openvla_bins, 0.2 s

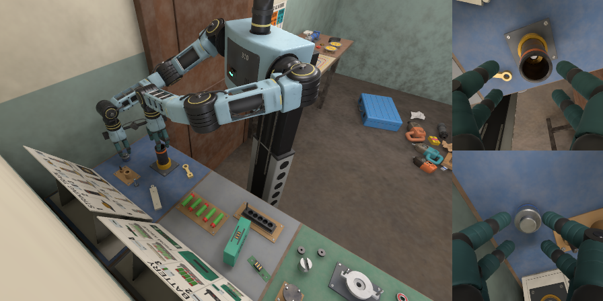R -482 -2 1074, -2 73 69, 56 57 -59, 32, tips 18 -25 130, 19 23 130, -19 23 130, -19 -23 130. L -283 -40 970, -2 72 69, -56 -58 59, 59, tips 19 38 131, 19 -38 131, -19 -38 131, -19 38 131. Base. Camera 1675, 2 -72 -69

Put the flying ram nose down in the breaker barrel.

127 137 137 128 128 128 79 128 127 129 128 130 129 128 131 129 128 126 129 144 147 105 128 128 128 137 128 128 128 128 128 128 128 128 128 128 128 128 128 128 128
